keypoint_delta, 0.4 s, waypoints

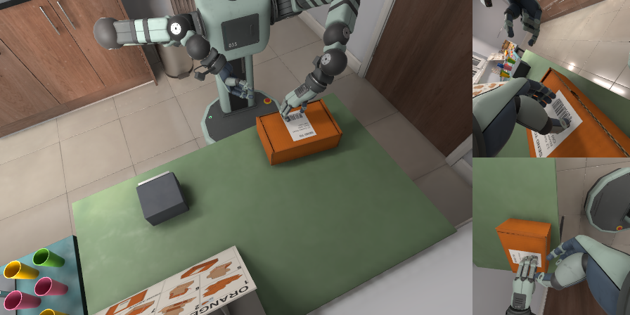R -12 648 618, 87 13 -47, -4 98 20, 17, tips 13 19 105, 13 60 106, 5 37 63, -8 34 55. L 126 728 595, 1 100 -5, 96 0 26, 42, tips 13 -12 105, 17 -67 105, 3 -67 105, -10 -67 102. Base. Camera 821, -7 86 51, 100 9 0

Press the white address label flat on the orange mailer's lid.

R501501499499497498499505499t500500500i500500500r500500499 L502497500508501503491501498t500507500i500494500m500495500r500495500 B500500500
